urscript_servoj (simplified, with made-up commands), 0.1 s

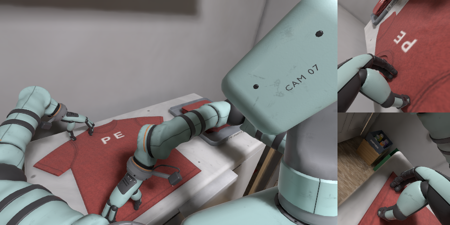R joints 112 10 -73 98 107 -62 18, 291 230 15, 0 1 -100, -35 94 1, 46, tips 12 10 104, 18 68 105, 4 69 105. L joints 77 68 -39 59 140 -100 -32, 642 363 15, 0 0 -100, -36 93 0, 46, tips 13 -10 104, 18 -69 106, 4 -69 105. Torso joints 118. Base. Camera 50 217 447, 81 -29 -51, -31 -95 5
right: servoj([1.9538, 0.1768, -1.2699, 1.7188, 1.8750, -1.0817, 0.3104])
right: rq_move(111)
right: set_thumb([0.012, 0.010, 0.104])
right: set_index([0.018, 0.068, 0.105])
right: set_middle([0.004, 0.069, 0.105])
left: servoj([1.3355, 1.1802, -0.6721, 1.0366, 2.4350, -1.7484, -0.5510])
left: rq_move(109)
left: set_thumb([0.013, -0.010, 0.104])
left: set_index([0.018, -0.069, 0.106])
left: set_middle([0.004, -0.069, 0.105])
set_torso([0.118])
set_base([0.000, 0.000, 0.0000])

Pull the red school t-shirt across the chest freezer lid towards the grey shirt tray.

right: servoj([1.9490, 0.1730, -1.2733, 1.7147, 1.8698, -1.0791, 0.3074])
right: rq_move(110)
right: set_index([0.018, 0.068, 0.106])
left: servoj([1.3300, 1.1769, -0.6711, 1.0369, 2.4303, -1.7428, -0.5558])
left: rq_move(108)
left: set_index([0.018, -0.068, 0.106])
set_base([0.000, 0.000, 0.0002])
